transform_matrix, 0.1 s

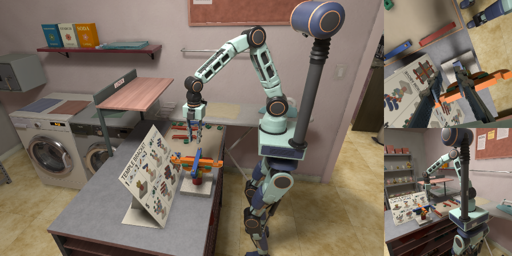R 421 227 227, 1 2 -100, -99 14 0, 30. Base. Camera 182 1160 844, 22 -84 -50, -97 -24 -3
matrix: -0.143 -0.990 0.006 0.421 -0.989 0.143 0.023 0.227 -0.024 -0.002 -1.000 0.227; gripper: 0.030
base: 0.000 0.000 0.000

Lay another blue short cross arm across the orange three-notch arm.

matrix: -0.304 -0.953 0.001 0.438 -0.952 0.304 0.021 0.163 -0.020 0.005 -1.000 0.208
